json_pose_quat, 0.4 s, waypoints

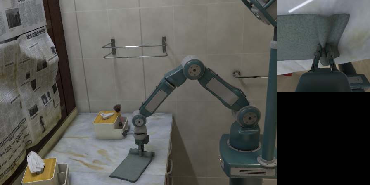R 541 95 22, 1 0 -100, -28 -96 0, 7. Base. Camera 276 1415 873, 18 -92 -36, -98 -16 -7
{"arm": {"position": [0.541, 0.095, 0.022], "rotation": [0.000, -0.990, 0.142, -0.005], "gripper": 0.007}, "base": [0.000, 0.000, 0.000]}

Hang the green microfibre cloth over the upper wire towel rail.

{"arm": {"position": [0.544, 0.107, 0.177], "rotation": [-0.004, -0.990, 0.142, -0.004], "gripper": 0.005}}
